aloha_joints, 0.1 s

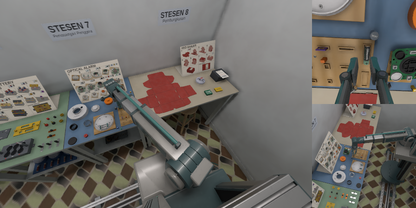R joints -22 86 96 85 0 -86 -73, 642 240 70, 0 0 -100, 100 9 0, 22. Torso joints 630. Base. Camera 24 144 830, 55 -21 -81, -35 -94 0
[-0.385, 1.506, 0.096, 0.085, 0.001, -1.505, -1.276, 0.23, 0.630, 0.000, 0.000, 0.000]

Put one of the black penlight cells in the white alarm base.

[-0.370, 1.492, 0.098, 0.087, 0.001, -1.491, -1.195, 0.23, 0.630, 0.000, 0.000, 0.000]
